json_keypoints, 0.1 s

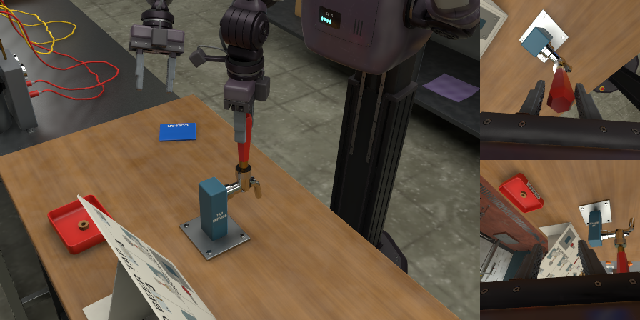R 537 -191 266, 47 40 -79, -82 53 -22, 52. L 502 40 248, 0 0 -100, -88 -47 0, 44. Base. Camera 1106 616 812, -57 -55 -61, -70 71 0
{"right": {"points": [480.7, -239.4, 360.4, 566.8, -210.4, 274.2, 507.9, -172.3, 258.3]}, "left": {"points": [501.5, 39.6, 368.4, 473.5, 25.1, 248.4, 529.6, 54.9, 248.5]}, "base": [0.0, 0.0, 0.000]}

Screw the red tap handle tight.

{"right": {"points": [480.5, -239.3, 360.4, 566.7, -210.3, 274.2, 507.8, -172.1, 258.3]}, "left": {"points": [502.1, 40.1, 367.9, 495.0, 31.0, 247.8, 508.8, 50.1, 247.9]}}
